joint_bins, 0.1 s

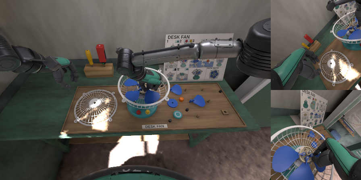R joints 93 16 -107 97 69 -104 146, 445 -56 1011, 1 1 -100, 42 -91 0, 0, tips 15 36 124, 17 50 125, 6 44 64, -10 42 57, -22 41 52. L joints 64 86 -65 133 64 -60 40, 410 253 1091, 0 0 -100, -98 22 0, 23, tips 15 -28 124, 24 -66 125, 7 -65 126, -10 -40 66, -21 -39 60. Torso joints 373. Base. Head 0 49. Camera 88 0 1427, 64 0 -77, 0 -100 0

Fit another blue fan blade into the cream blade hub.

129 128 128 128 129 128 128 1 128 127 128 128 128 128 128 128 128 128 128 128 128 128 128 128 128 128 128 128 127 128 60 128 128 128 128 128 128 128 128 128 128 128 128 128 128 128 127 128 128 128 128 128
